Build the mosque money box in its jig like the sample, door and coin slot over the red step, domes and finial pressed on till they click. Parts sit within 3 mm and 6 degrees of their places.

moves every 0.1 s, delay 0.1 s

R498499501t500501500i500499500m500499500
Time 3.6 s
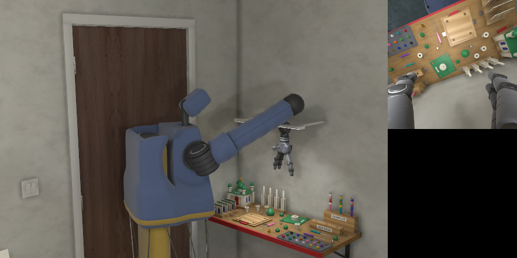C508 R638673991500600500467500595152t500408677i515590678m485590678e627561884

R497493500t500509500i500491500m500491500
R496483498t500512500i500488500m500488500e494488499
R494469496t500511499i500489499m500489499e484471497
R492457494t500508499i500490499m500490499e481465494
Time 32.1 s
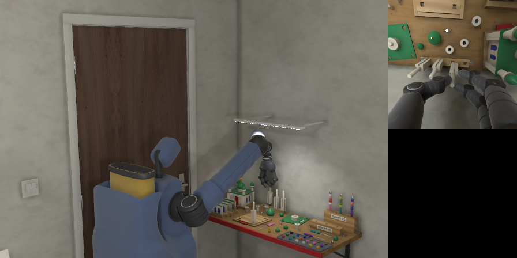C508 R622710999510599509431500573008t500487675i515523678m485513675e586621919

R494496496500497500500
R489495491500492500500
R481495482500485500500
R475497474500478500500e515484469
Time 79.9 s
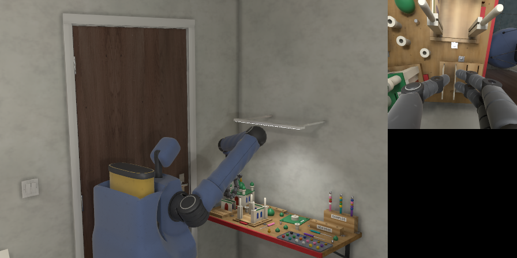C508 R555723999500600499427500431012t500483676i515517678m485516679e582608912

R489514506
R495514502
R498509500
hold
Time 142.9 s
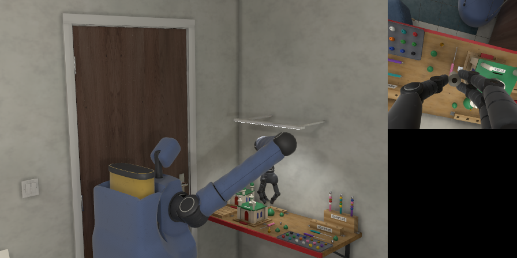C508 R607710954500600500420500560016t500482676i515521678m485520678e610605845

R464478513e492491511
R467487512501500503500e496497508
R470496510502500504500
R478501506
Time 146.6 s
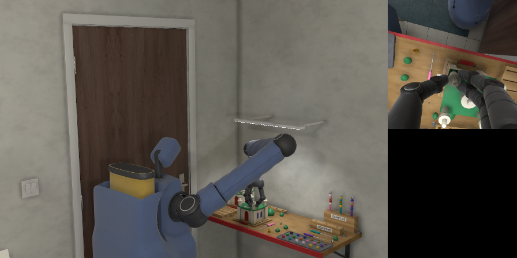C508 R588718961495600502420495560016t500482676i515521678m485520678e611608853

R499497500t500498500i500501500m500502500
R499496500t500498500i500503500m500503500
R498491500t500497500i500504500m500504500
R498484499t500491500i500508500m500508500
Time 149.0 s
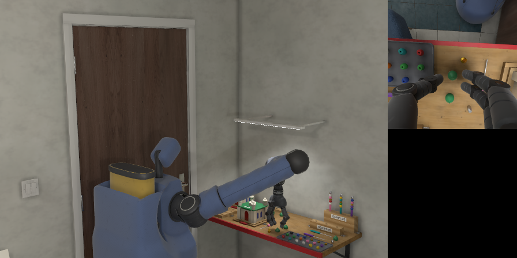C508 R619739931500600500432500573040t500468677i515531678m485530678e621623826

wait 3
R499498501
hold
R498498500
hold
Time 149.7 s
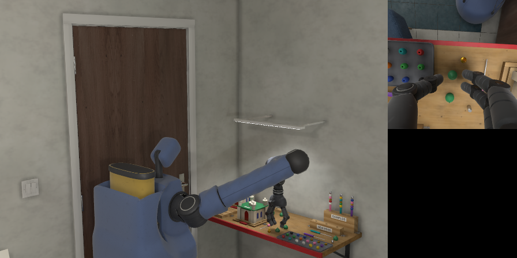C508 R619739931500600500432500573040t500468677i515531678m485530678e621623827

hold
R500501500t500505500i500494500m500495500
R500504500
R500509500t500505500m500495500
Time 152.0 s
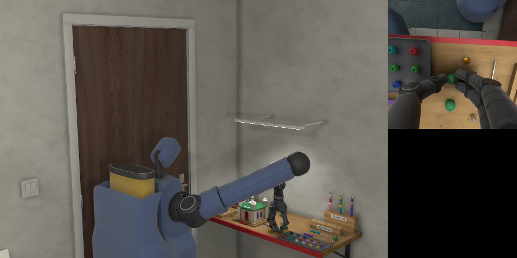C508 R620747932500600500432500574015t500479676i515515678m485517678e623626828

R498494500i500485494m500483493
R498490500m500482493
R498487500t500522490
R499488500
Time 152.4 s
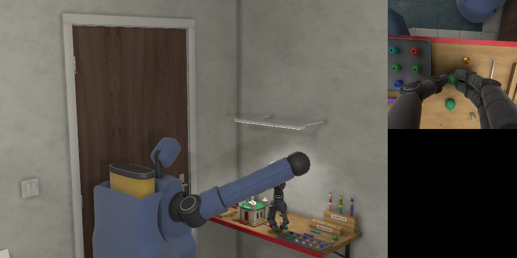C508 R620746932500600500432500573012t500481676i515515677m485517677e623626828

R499491500
R499495500
R499497500
hold
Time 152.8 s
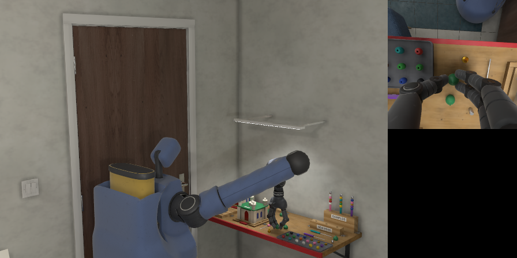C508 R620742932500600500432500573012t500481676i515515677m485517677e622624827

hold
R496493502
R492486506e496492506
R484478512e493486511
R477470518
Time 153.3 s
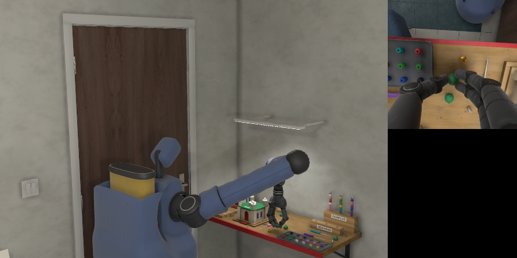C508 R618740933500600500432500574012t500481676i515515677m485517677e621623828

R471464524
R468459527
R468459527e485476524
R470461525e484476523
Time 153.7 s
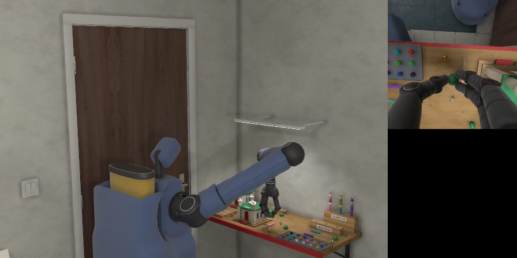C508 R607726942500600500432500573012t500481676i515515677m485517677e617614836

R472465525e485480523
R473470524500500500500e486484524
R473480525499500500500e488489527
R474488525e490493528
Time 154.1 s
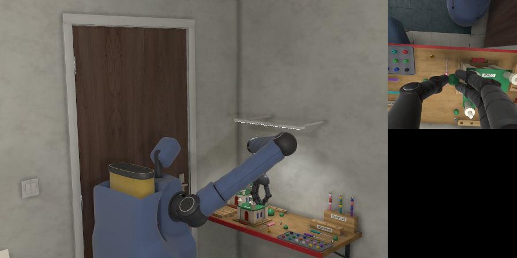C508 R596711952500600500432500573012t500481676i515515677m485517677e609604846

R480497519
R487501511500500500500
R493502504
hold
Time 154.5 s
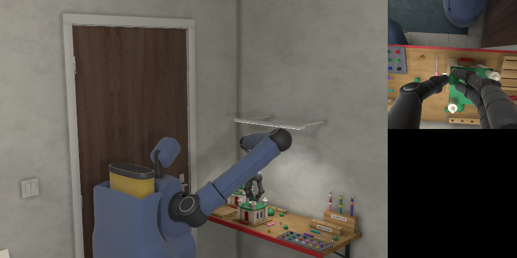C508 R587709960500600499432501573012t500481676i515515677m485517677e606602855

hold
hold
R499499500t500530484i500479490m500475488
R499501501500500499500t500532483i500477490m500474488
Rt500533482i500477489m500473487
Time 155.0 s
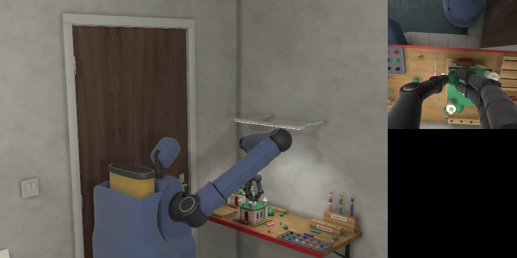C508 R587709961500600499432501573012t500481676i515515677m485517677e606602855

R499501501500500499500
R499501500
hold
R499501500
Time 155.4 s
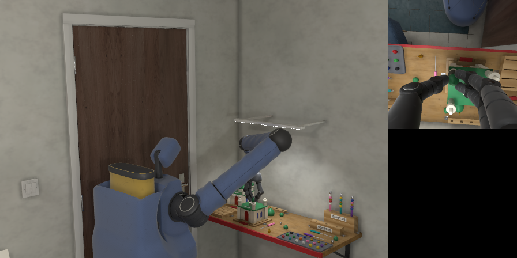C508 R587710961501600499432502573012t500482675i515514677m485517677e606602856

R499503500
R499506500
R498508500
R498510499
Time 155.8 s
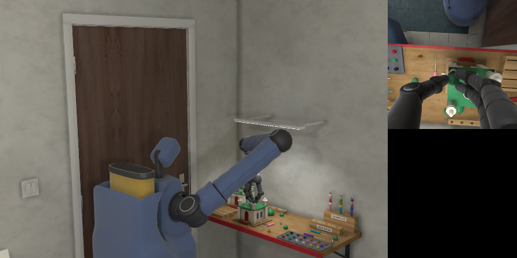C508 R587712961501600499432502573011t500482675i515514677m485517677e607603857

R498510499
R499512500
R499515500i500476489m500474489
R499514500
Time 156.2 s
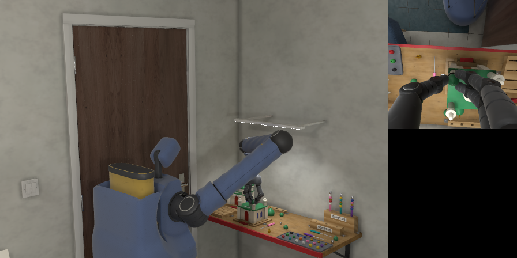C508 R587714961502600499432501574011t500482675i515514676m485517677e608605857

hold
hold
R499506500e500501501
R499500500e498497500
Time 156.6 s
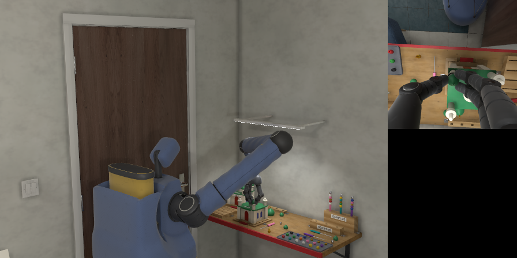C508 R587714961501600500432501574011t500481675i515514676m485517677e608605857

R499497500
R498496499
R498495499
hold
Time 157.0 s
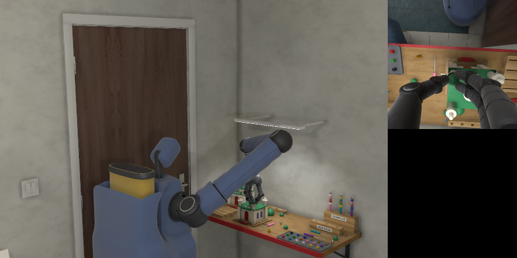C508 R587714961501600499432502574011t500482675i515514677m485517677e607604857

R498497500500500499500
R498498500
hold
hold
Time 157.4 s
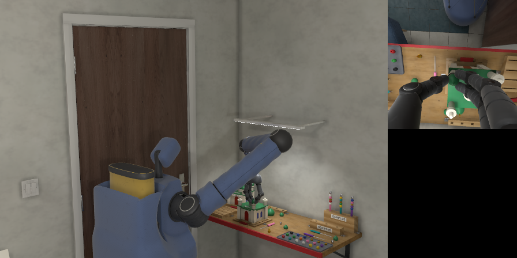C508 R587713961502600499432502574011t500482675i515514677m485517677e607603857

R499500500t500517493i500487495m500486495
R499502500t500499500i500499500m500499500
Rt500499500i500501500m500501500
R498499500t500498500i500503500m500503500
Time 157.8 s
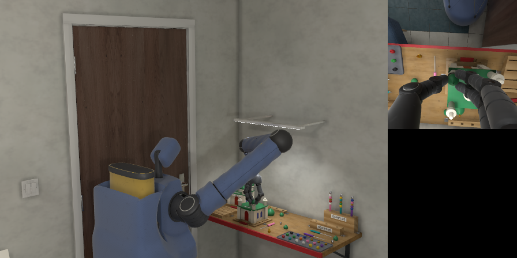C508 R587714961502600499432502574014t500479676i515515677m485518678e607603857

R498497500t500498500i500504500m500504500
R498495500t500492500i500511500m500509500
R499490500t500488500i500515500m500511500
R499484499t500492501i500511501m500508500e496493495
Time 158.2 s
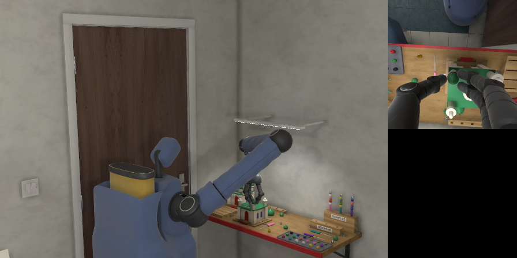C508 R587713961502600499432502574026t500474676i515522677m485524678e607603857

R503477496e487481489
R508474492500500501500e485478484
R519483485e495490478
R530497480e507504476
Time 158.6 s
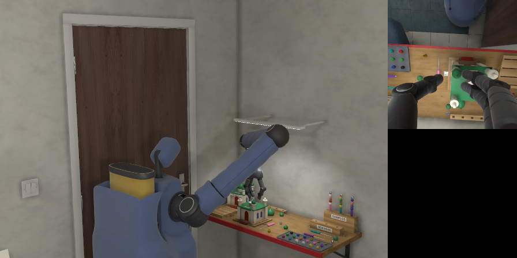C508 R590704959501600499432501573040t500468677i515530678m485530678e602596853

R534513479e514513479
R532521482500500500500e516516482
R528526486500500500500e516518487
R529528488e520525489
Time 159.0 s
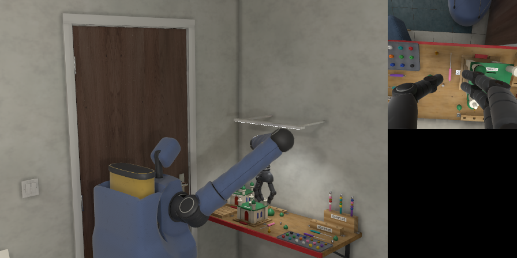C508 R604710950500600500432500573040t500468677i515530678m485530678e606600844

R530529489e520527492
R533531490e518526493
R536533491e516524495
R537534491e515523496
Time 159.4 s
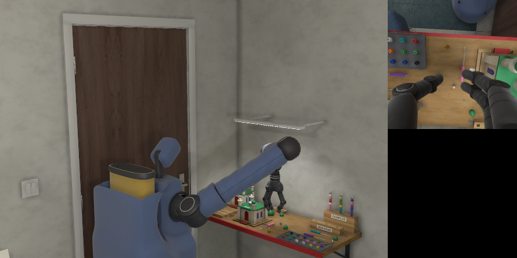C508 R618723946500600500432500573040t500468677i515530678m485530678e614610840

R533530492e512519497
R525524494e510517498
R515517497e508513499
R507513498e506510500
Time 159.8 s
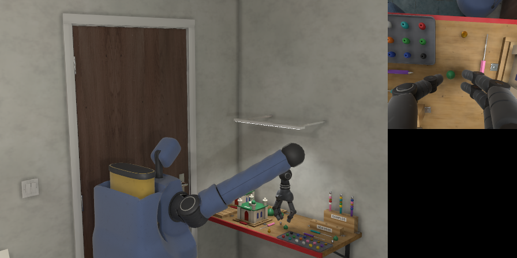C508 R632736943500600499432500574040t500468677i515530678m485530678e618617839

R502506499e503506500
Re502504500
hold
hold
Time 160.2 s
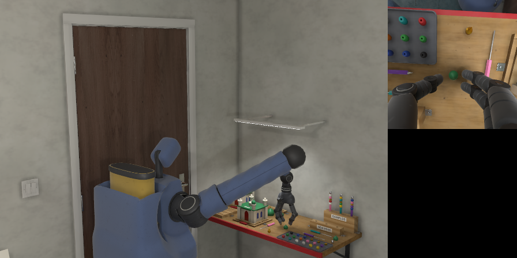C508 R633739943500600500432500574040t500468677i515530678m485530678e620620839

R499502501t500504500i500496500m500496500
R500505501t500505500i500495500m500495500
R500509502t500505500i500495500
R500511502t500503499i500497499e508516501
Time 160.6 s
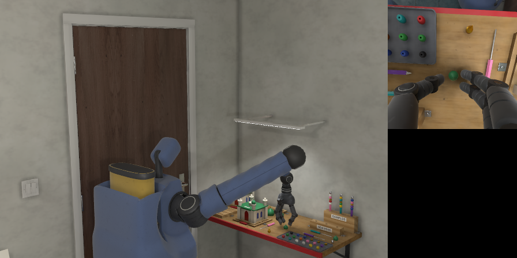C508 R633741943500600499432501574032t500472677i515527678m485527678e620620839

R500512502501500500500t500510497i500492498m500493498e510520500
R500512501t500503499i500498499m500498499e509519499
R499510500t500506499i500495499m500495499e506513501
R498506500t500495502i500503501m500502501e504509502
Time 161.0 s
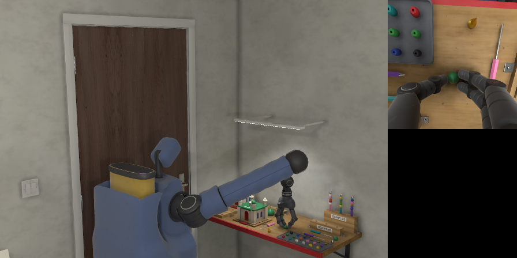C508 R634746944500600500432500574021t500478675i515522677m485522677e623626840

R498502500
Rm500504501
Rt500494501i500503501m500504501
Rt500494502m500504502
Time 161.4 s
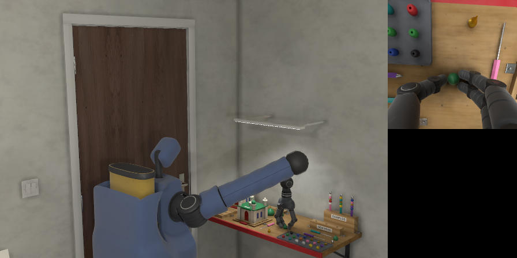C508 R634747944500600500432500574023t500478675i515523677m485523677e624628840

Rt500501501i500499501m500499501
Ri500497501m500497501
R499501499t500503501m500496501
Rt500505500i500495500m500495500
Rt500505500i500495500m500495500
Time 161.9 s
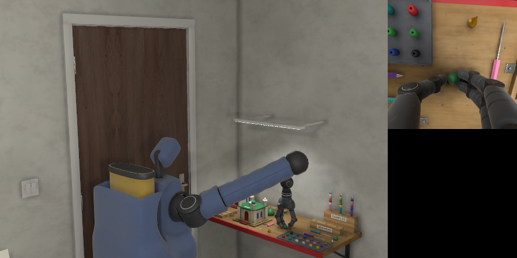C508 R634747944500600500432500574021t500477677i515521678m485521678e624628840

Rt500506500i500495500m500494500
Rt500501500i500499500m500498500
Rt500509496i500494497m500494497
Rt500518492i500487495m500488495
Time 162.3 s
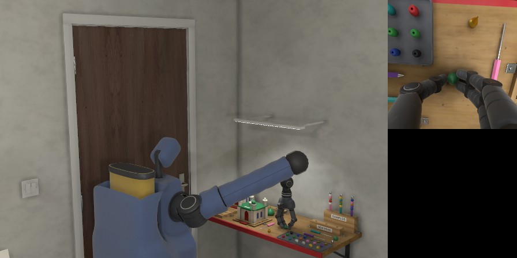C508 R634747943501600500432500574017t500478677i515518679m485518679e624627840

Rt500525488i500482492m500483492
Rm500485494
Rt500523490
Rt500522490
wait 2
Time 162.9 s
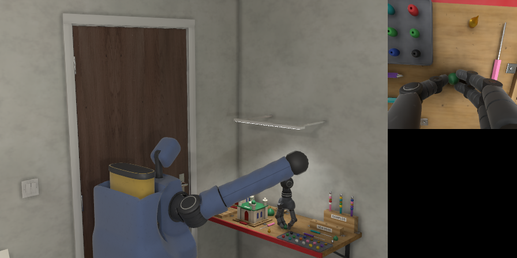C508 R634747944500600500432500574013t500481676i515517677m485515677e624628840

hold
R498500500
R498498500
R498495500
R499490500
R499487500
R498488500
R498491500
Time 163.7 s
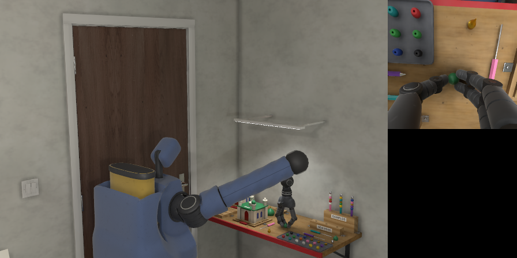C508 R634744944500600500432500574013t500481676i515517677m485515677e623627839

R499494500
hold
hold
hold
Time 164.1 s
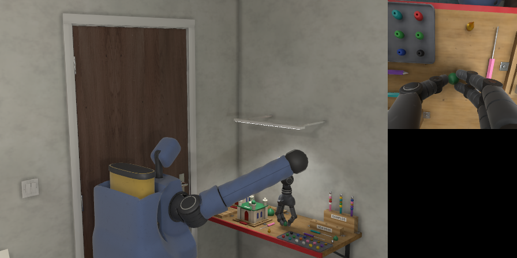C508 R634742944500600500432500574013t500481676i515517677m485515677e623626839

R496493503
R493486508
R488477516e493488515
R482470523
R477463530
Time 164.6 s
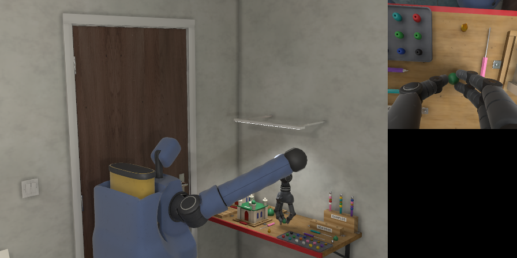C508 R631737947500600500432500574013t500481676i515517677m485515677e621623841

R475459534
R474458535e483479532
R475460533e481478531
R476463531e481480528
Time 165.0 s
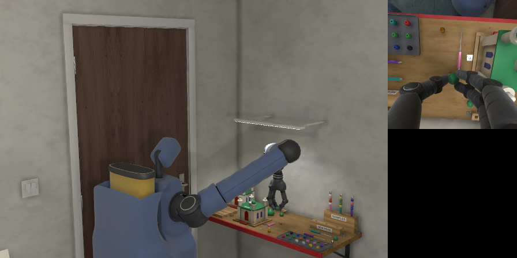C508 R622721960500600500432500574013t500481676i515517677m485515677e615614853

R477469528e476475527
R478479528500501499500e477478527
R478487528e484489527
R484496522501500499500e493499520
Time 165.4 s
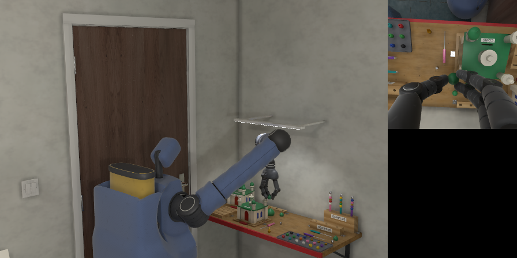C508 R612709973501600500432500574013t500481676i515517677m485515677e605603864

R490502513
R495502505
R497499501500500500500
R498498500
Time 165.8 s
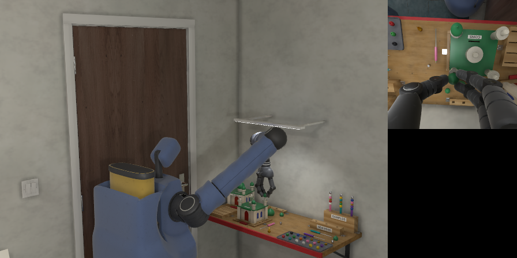C508 R608709980502600501433501574013t500481676i515517677m485515677e602602870

hold
Rt500526488i500479491m500483493
R499500500501500500500t500532483i500474488m500478490
R498502500i500473488
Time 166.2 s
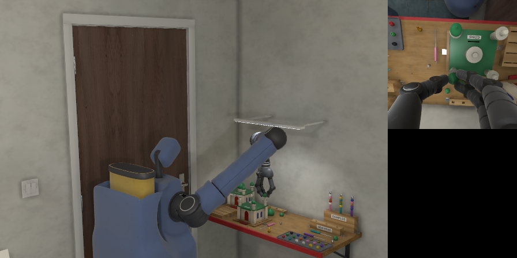C508 R607709980502600500433501574012t500481676i515517677m485515677e602602870

R498503500t500532483i500473487m500477490
R498502500
R498501500
R498501500
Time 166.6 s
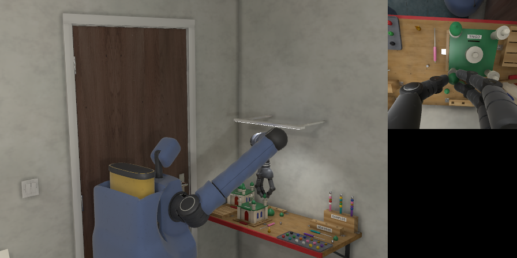C508 R607710980501600501433500574012t500482675i515517677m485515677e603603870

R499502500
R499503500
R499506500
R498508500
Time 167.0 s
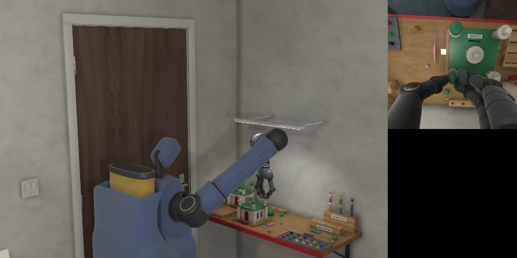C508 R607711980501600501433500574012t500482675i515517677m485515677e604604870

R498510500
R499510500
R499513499
R499515500t500532483i500474489m500476489
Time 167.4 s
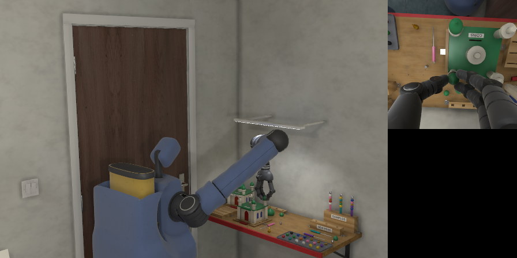C508 R607714980502600502433500574011t500482675i515517677m485515677e605606871

R499514500500500500500
hold
hold
R499507499
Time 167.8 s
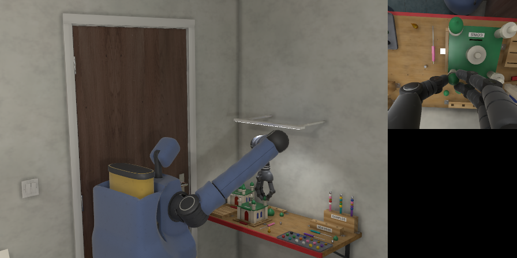C508 R607714980502600502432499574011t500482675i515517677m485514676e606606870

R499501499
R498498500e497497502
R498496500
hold
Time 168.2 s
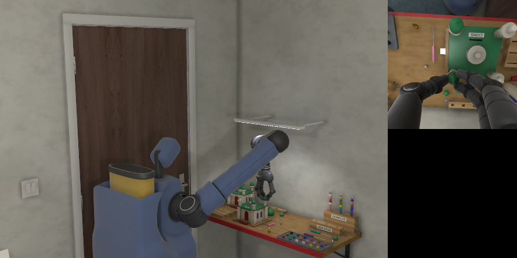C508 R608714980501600502432499574011t500482675i515517677m485514676e605606870

R498496499
hold
hold
hold
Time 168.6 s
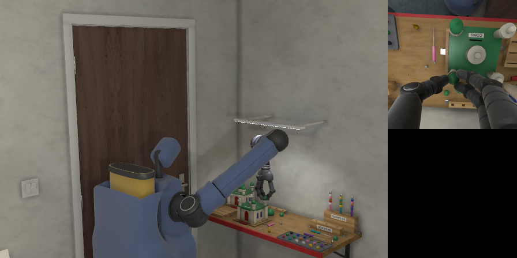C508 R607713980501600502432500574011t500482675i515517677m485515677e604605870

R499500500t500525488i500479491m500482492
R499502500t500509497i500493498m500494498
R498501500t500499500i500501500m500501500
R498498500t500498500i500502500m500502500
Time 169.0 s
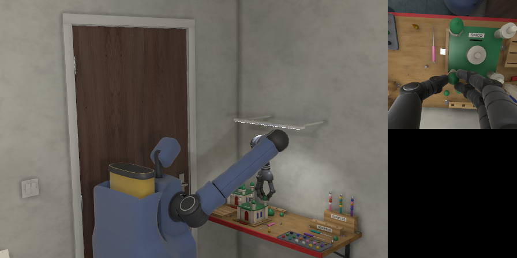C508 R607714980501600502433500574013t500481676i515518677m485515677e605605870

R498497500t500497500i500503500m500503500
R499496500t500497500i500504500m500504500
R499491500500497499500t500489500i500511500m500514500
R498487500500494500500t500491500m500513501
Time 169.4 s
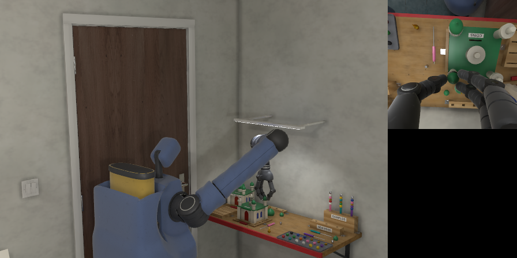C508 R607713980502600502432500574021t500477676i515522678m485519677e604605870

R497484501500487500500m500509501
R498484501500479500500
R501485503500473500500e489488504
R503487505499469500500
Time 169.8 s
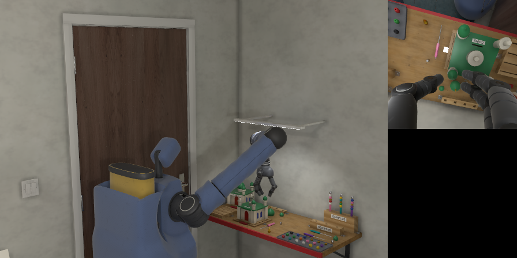C508 R607707980501600502417500556039t500469676i515531678m485530678e602601869

R507492509499467500500
R511496513500467500500
R514499514500467500500e496503516
R514500514500467500500e500508517
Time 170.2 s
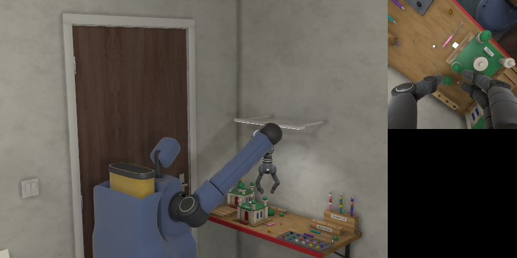C508 R611704985500600502401500511039t500469676i515531678m485530678e597597873

R513503514500467500500e498507518
R513507513500467500500e500509518
R513513512500467499500e504515518
R513520511500467499500e510521516
